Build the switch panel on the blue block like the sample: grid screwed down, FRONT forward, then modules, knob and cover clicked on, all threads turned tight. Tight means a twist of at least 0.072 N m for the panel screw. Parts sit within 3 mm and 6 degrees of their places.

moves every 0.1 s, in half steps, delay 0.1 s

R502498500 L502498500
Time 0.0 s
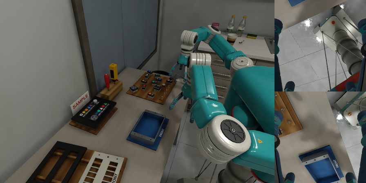C536 R566624470500600500495500400126t500427623i572500623m500572623r428500623e614583522 L554619390500600500504500600126t500573623i573500623m500427623r427500623e552581319

B504500494
B514500480
B525499460
B532498446
R499498504 L497498504 B535497443
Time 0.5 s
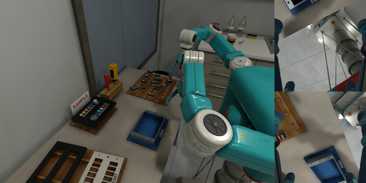C536 R566624475500600500488500401126t500427623i572500623m500572623r428500623e616583523 L548619397500600500511500599126t500573623i573500623m500427623r427500623e543581324

B532496454
B523495475
R500498498 B511493498
R503496494 L505496495
hold
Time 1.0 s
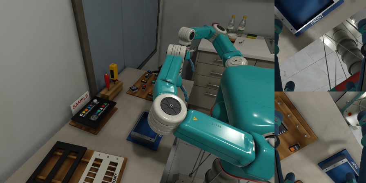C536 R567624484500600500475500403126t500427623i572500623m500572623r428500623e625583526 L538619409500600500524500597126t500573623i573500623m500427623r427500623e522581340

hold
hold
hold
hold
hold
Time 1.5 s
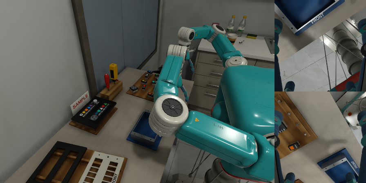C536 R566624484500600500475500403126t500427623i572500623m500572623r428500623e624583526 L538619409500600500524500597126t500573623i573500623m500427623r427500623e522581340

hold
hold
R498508512500494500500t500508500i492500500m500492500r508500500 L488504490500504500500t500495500i495500500m500505500r505500500e496496485 B500500500
R497520528500488500500t500512500i488500500m500488500r512500500 L473514477500508500500e493490468
R492536549500482500500t500511500i489500500m500489500r511500500 L454526462500514500500t500495500i495500500m500505500r505500500e486504451
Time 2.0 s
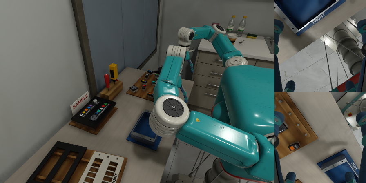C536 R566626487500600500480500402117t500435624i565500624m500565624r435500624e625583526 L535621407500600500527500596124t500569623i569500623m500431623r431500623e521580337

R489550563500474500500t500508499i490500499m500490499r510500499 L440532449500518500500t500496500i497500500m500503500r503500500
R488558573500470502500t500506500i490500500m500490500r510500500 L429538441500520500500t500497501i495500501m500505501r505500501
R485560577500468502500t500505500i489500500m500489500r511500500 L423542440500522500500t500499500i499500500m500501500r501500500
R484564581500468500500t500506500i488500500m500488500r512500500 L423544438500522500500t500499501i495500501m500504501r505500501
R484562581500468500500t500507500i489500500m500489500r511500500 L423542438500522500500t500500499i501500499m500499499r499500499
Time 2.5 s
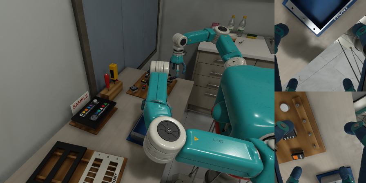C536 R562642507500600499506499400090t500446623i549500623m500549623r451500623e631586526 L517631391500600500544500590116t500565624i564500624m500436624r436500624e517588320

R487560577502468502500t500508500i490500500m500490500r510500500 L423542438500522500500t500498501i496500501m500505501r504500501
R489554567502472502500t500508500i495500500m500495500r505500500 L423542438500522500500t500501499i502500499m500498499r498500499
R492544545502480500500t500508500i496500500m500496500r504500500 L423542438500522502500
R496534522500490500500t500504500i499500500m500499500r501500500 L425542441500522502500t500501499
R499518508i493500499m500493499r507500499 L423542440500524500500
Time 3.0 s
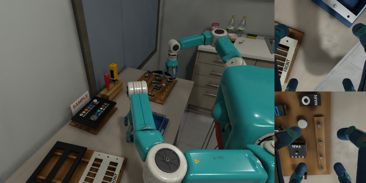C536 R560656522500600500527500404069t500457623i540500623m500540623r460500623e630590527 L496644375500600500561500579116t500565623i564500623m500435623r436500623e517596306

Rt500503500i499500500m500499500r501500500 L423542440502524500500i501500500
Rt500504499i496500499m500496499r504500499 L425542441502522500500
Rt500503500i502500500m500502500r498500500 L425540439500522500500
L423540440500522502500
L425542441500522502500
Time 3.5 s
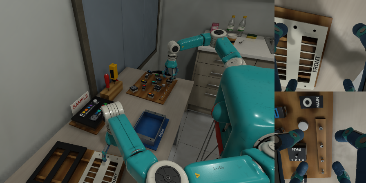C536 R560657522500600500527500404063t500461623i537500623m500537623r463500623e630591527 L477654360501600500575499566117t500565623i565500623m500435623r435500623e517601300

L428540443500522502500
L434536448500520500500
L452528461500514500500
L471520477500510502500
L488514490
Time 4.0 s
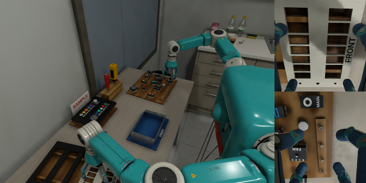C536 R560657522500600500527500404064t500461623i539500623m500539623r461500623e630591527 L460665347501600500585499553117t500565623i565500623m500435623r435500623e517606302

L498508498
L502504500
L502502500
hold
hold
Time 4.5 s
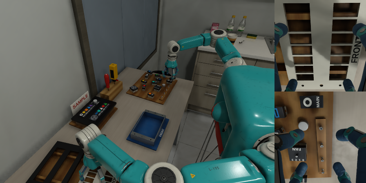C536 R560657522500600500527500404064t500461623i539500623m500539623r461500623e630591527 L459667346500600500586500552117t500565623i565500623m500435623r435500623e517608303

L502498500
hold
hold
hold
hold
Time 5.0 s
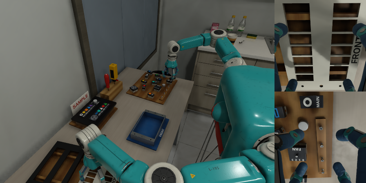C536 R560657522500600500527500404064t500461623i539500623m500539623r461500623e630591527 L459667346500600500586500552117t500565623i565500623m500435623r435500623e517608303

hold
R504496499 L502494498
hold
R502496500 L502494498
L502496500
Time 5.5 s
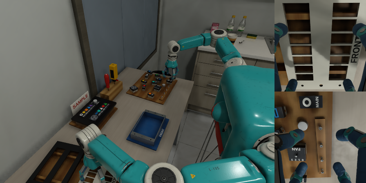C536 R560657522500600500527500404064t500461623i539500623m500539623r461500623e630590527 L459667346500600500586500552117t500565623i565500623m500435623r435500623e517608303

hold
R502498498t500504500i496500500m500496500r504500500 L502500500
R502510498t500512500i488500500m500488500r512500500 L503512496
R502526498t500512500i488500500m500488500r512500500 L503528494
R501544496t500513500i488500500m500488500r512500500 L503534496
R501550496t500512500i488500500m500488500r512500500 L500530498
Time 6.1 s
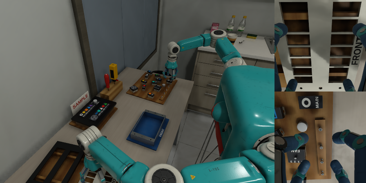C536 R560660522500600500527500404046t500470623i530500623m500530623r470500623e630591528 L460670346500600500586500552117t500565623i565500623m500435623r435500623e517609303

R503542496t500504499i495500499m500496499r505500499 L500524498
R500526498t500508497i488500496m500488496r512500496 L502520500
R502514498t500501500i499500500m500498500r501500500 L502512500
R502508500t500506499i493500498m500493498r507500498
R502506500t500500501i501500502m500501502r499500502
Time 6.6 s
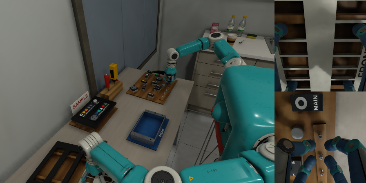C536 R560670521500600500527500404022t500482622i518500622m500518622r482500622e629596528 L460677346500600499586500552117t500565623i565500623m500435623r435500623e518613303

R500504500t500502499i497500499m500497499r503500499
R500502500t500507497i490500496m500490496r510500496
Rt500498501i501500501m500501501r499500501
hold
Rt500495502 Lt500495500i496500500m500505500r505500500
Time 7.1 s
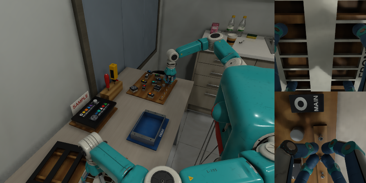C536 R560671521500600500527500404011t500487621i512500620m500512620r488500620e628596528 L460677346500600499586500552117t500565623i565500623m500435623r435500623e518613303

Lt500494500i495500500
Li495500500m500505500r505500500
Lt500500501i497500501m500503501r504500501
Lt500495502i490500502m500511502r511500502
Lt500488501i481500501m500519501r519500501
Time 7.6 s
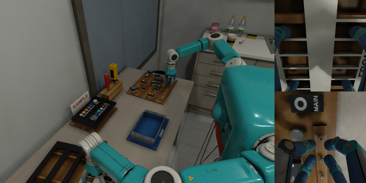C536 R560671521500600500527500404022t500482623i517500623m500517623r483500623e628596528 L460677346500600499586500552107t500561624i560500624m500440623r440500623e518613303

L502494500t500485500i478500500m500523500r523500500
L504480501t500487500m500521500
L509464508t500489500i482500500m500519500r519500500
L527460531502502500500t500492501i486500501m500514501r514500501
L547468559500504500500t500496501i491500501m500509501r509500501
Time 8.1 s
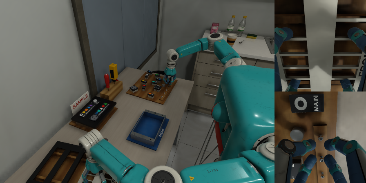C536 R560671521500600500527500404022t500482623i517500623m500517623r483500623e628596528 L462672348500600500586500551102t500558624i558500624m500443624r443500624e518610302

L560478575500506500500t500498501i495500501m500506501r506500501
L565486582500506500500t500499500i497500500m500503500r503500500
L569490585500506500500t500499500i498500500m500502500r502500500
L569488583500506500500t500499500i498500500m500501500r501500500
L569488583500506498500t500499500
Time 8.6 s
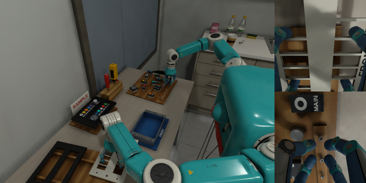C536 R560671521500600500527500404022t500482623i517500623m500517623r483500623e628596528 L477669368500600500588500547105t500560624i559500624m500442624r442500624e517609306

L569488585500506498500
L567490582500506500500i496500501m500504501r504500501
L567488584500506500500t500497501i494500501m500506501r506500501
L567488584500506500500t500496501i493500501m500508501r508500501
L567488584500506500500t500494501i490500501m500510501r510500501
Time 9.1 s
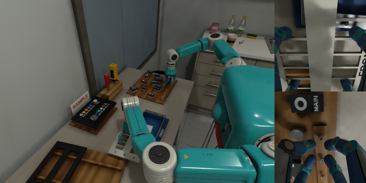C536 R560671521500600500527500404022t500482623i517500623m500517623r483500623e628596528 L495666391500600500591500542104t500560624i559500624m500442624r442500624e516609320

L569490583500506500500t500492501i487500501m500512501r512500501
L567490582500506500500
L564490578500506500500
L557490572500506500500t500494500i489500501r511500500
L542494552i490500501m500510500r510500500
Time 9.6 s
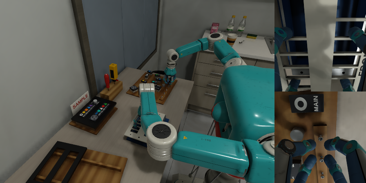C536 R560671521500600500527500404022t500482623i517500623m500517623r483500623e628596528 L513664414500600499593500537103t500559624i558500624m500443624r443500624e521608343

L529500533502502500500t500495500i491500501m500508500r508500500
L514504514t500497501i493501501m500506501r506501501
L504504503t500499500i496501500m500504500r503501500
L500504498i498501500m500502500r502501500
L500504498t500499500i498501500m500501500r501501500
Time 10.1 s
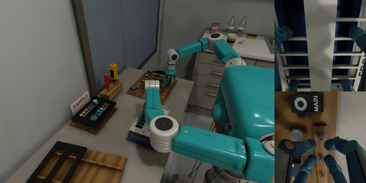C536 R560671521500600500527500404022t500482623i517500623m500517623r483500623e628596528 L517666419500600500593500536104t500560624i559500624m500442624r442500624e523608347

L502502500t500499500i498501500r501501500
Lt500501500i499501500m500501500r501501500
Lt500499500
L500496498i497501501m500503501r503501501
L500498498t500497501i494501501m501505501r505501501
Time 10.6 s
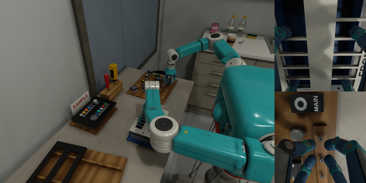C536 R560671521500600500527500404022t500482623i517500623m500517623r483500623e628596528 L517667419500600500593500536105t500560624i559500624m500441623r442500623e523609347

L496508499t500497501i494501501m501506501r506501501
L494516501498500502500t500494501i491501501m501509501r509501501
L496518499t500492501i488501501m501512501r512501501
L500516500500500500500i487501501m501513500r512501500
L500514500i487501501r512501500
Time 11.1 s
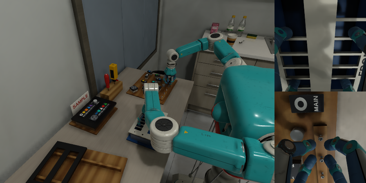C536 R560671521500600500527500404022t500482623i517500623m500517623r483500623e628596528 L516670419499600499593501536103t500559624i558500624m500443624r443500624e523610347

L502512500t500494500i489501501m501510501r510501501
L502508498t500495500i491501501m501507501r507501501
Lt500498500i494501501m501504501r504501501
Lt500499500i497501500m501503500r503501500
R502498498 Lt501500500i498501500m501501500r501501500
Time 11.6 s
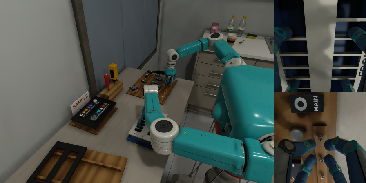C536 R560671521500600500527500404022t500482623i517500623m500517623r483500623e628596528 L516673419500600500593500536104t500559624i559500624m500442624r442500624e523612347

R502500500 Li498501500m501501500r501501500
R505508505t500503499i495500498m500495498r505500498 Li498501500m501500500r500501500
R507518507t500501500i499500500m500499500r501500500 Li498501501m501501500r501501500
R505524505t500503499i496500498m500496498r504500498 Lt500498500i496501501m501502500r502501500
R504524503t500503499i496500498m500496498r504500498 Li495501501m501504501r503501501
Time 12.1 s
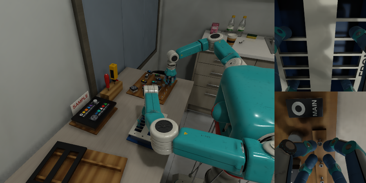C536 R561674522500600500527500404018t500484623i515500622m500515622r485500622e628597528 L516673419500600500593500536105t500560624i560500624m500441623r442500624e523612347

R502524500t500500501i501500501m500501501r499500501 Li495501501m501504501r504501501
R502520500t500502501i500500502m500500502r500500502 Li497501501m501503501r503501501
R500510500t500503501i499500502m500499502r501500502 Lt500499500i499500500m500501500r501500500
R500502500t500505500i496500500m500496500r504500500 Lt500501500i501500500m500499500r499500500
Rt500505500i495500500m500495500r505500500 Lt500502500i502500500m500497500r497500500
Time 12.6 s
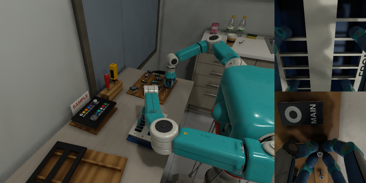C536 R561679522500600500527500404013t500488623i513500623m500513623r487500623e628600528 L516673419500600500593500536105t500560623i560500624m500441624r442500624e523612347

Rt500505500i495500500m500495500r505500500 Lt500504500i504500500m500496500r496500500
Rt500505500i495500500m500495500r505500500 Lt500504500i504500500m500496500r496500500
Rt500501499i498500499m500498499r502500499 Lt500503500m500497500r496500500
Rt500504497i493500496m500493496r507500496 Lm500497500
hold
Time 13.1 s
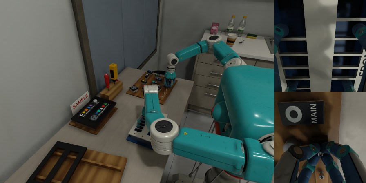C536 R561679522500600500527500404006t500491624i510500624m500510624r490500624e628600528 L516673419500600499593500536115t500565623i564500624m500436624r436500624e523612347

Ri494500497
R502494498 L502494500
R502484498 L502484500
R500470498 L500472498500498500500t500495500i497500499m500503499r502500499
R497464483 L496464487500488500500t500487500i490500499m500510499r510500499
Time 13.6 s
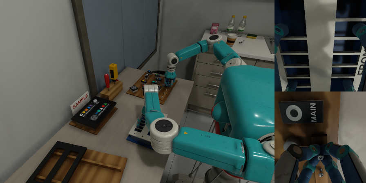C536 R561678522500600500527500404001t500493622i507500622m500507622r493500622e628599528 L516671419500600500593500536117t500565623i564500624m500435624r435500624e523611347

R492464462 L492460476500474500500i489500500m500511500r510500500
R485472433e476496498 L485458459500454500500t500492500i488500500m500512500r511500500
R477480409502498500500 L479458442500436500500t500496500i488500500m500512500r512500500
R473484396 L475460433500426500500t500497500i495500500m500505500
R473484394 L475460433500424500500t500495500i495500500m500505500r504500500
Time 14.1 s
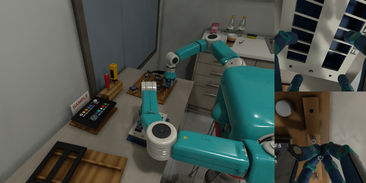C536 R556670503500600500528500404001t500493622i507500622m500507622r493500622e621599528 L511660407500600500568500574086t500551623i547500623m500452623r453500623e518606335

R473484396 L477460433498426500500t500499500i499500500m500501500
R475484396 L478460436498426500500i492500499m500508499r507500499
R473484396 L477460433500424500500t500500499i498500500m500502500r502500500
R475484396 L477460433500424500500t500496500
R475484394 L477460433500424500500t500498500i499500500m500501500r501500500
